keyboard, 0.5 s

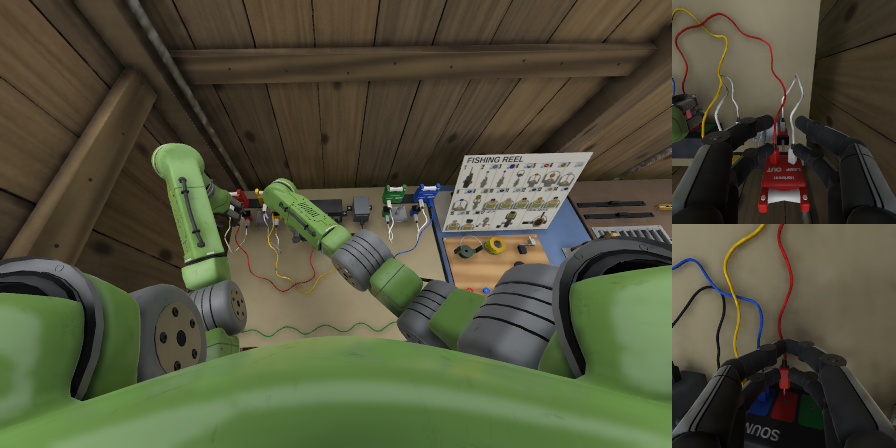R -93 774 342, 24 97 -4, -97 23 -5, 0, tips 18 -2 146, 18 6 148, -18 11 146, -18 -11 145. L -328 615 324, -2 100 2, -100 -2 -3, 23, tips 18 19 147, 18 -19 146, -18 -19 146, -18 19 147. Base. Camera 816, 0 90 45, 100 0 0

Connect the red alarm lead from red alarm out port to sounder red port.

R> f1 w1 L> r1 s1
